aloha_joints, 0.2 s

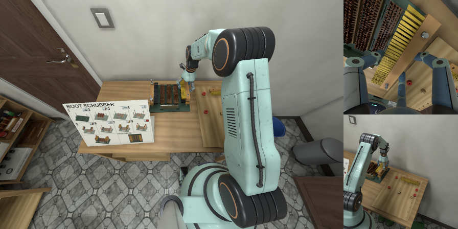R joints -9 45 79 2 50 95, 582 106 122, 0 4 -100, 5 -100 -4, 63, tips 0 -47 147, 32 21 146, -28 20 146. Torso joints 308. Base. Head 0 62. Camera 34 210 741, 47 0 -88, 0 -100 0
[-0.163, 0.787, 1.383, 0.029, 0.873, 1.663, 0.45, 0.000, -0.047, 0.147, 0.032, 0.021, 0.146, -0.028, 0.020, 0.146, 0.308, 0.000, 0.000, 0.000, 0.001, 1.082]

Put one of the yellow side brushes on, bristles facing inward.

[-0.162, 0.788, 1.382, 0.029, 0.874, 1.662, 0.45, 0.000, -0.048, 0.147, 0.033, 0.021, 0.146, -0.029, 0.020, 0.146, 0.308, 0.000, 0.000, 0.000, 0.001, 1.082]
